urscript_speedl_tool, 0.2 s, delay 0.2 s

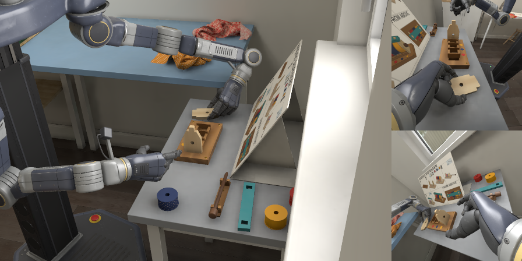R -132 761 1001, 25 33 91, 96 1 -26, 53, tips 15 0 124, 15 93 125, 6 43 74, -10 41 66, -21 40 59. L 5 881 1369, -65 76 3, 4 0 100, 33, tips 16 -13 124, 15 -78 125, 6 -44 69, -10 -40 61, -21 -39 55. Base. Camera 895, -3 57 82, 100 5 0

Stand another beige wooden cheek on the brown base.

speedl(in_tool([0.000, 0.000, 0.000, 0.00, 0.00, 0.00]), a=5) # right
rq_move(114) # right
set_thumb([0.000, 0.000, 0.000]) # right
set_index([0.000, 0.000, 0.000]) # right
set_middle([0.000, 0.000, 0.000]) # right
set_ring([0.000, 0.000, 0.000]) # right
set_little([0.000, 0.000, 0.000]) # right
speedl(in_tool([0.079, -0.074, -0.088, -0.01, -0.13, -0.15]), a=5) # left
rq_move(206) # left
set_thumb([0.000, 0.000, 0.000]) # left
set_index([0.000, 0.000, 0.000]) # left
set_middle([0.000, 0.000, -0.007]) # left
set_ring([0.000, 0.000, 0.000]) # left
set_little([-0.001, -0.003, -0.005]) # left
set_base([0.000, 0.000, 0.00])
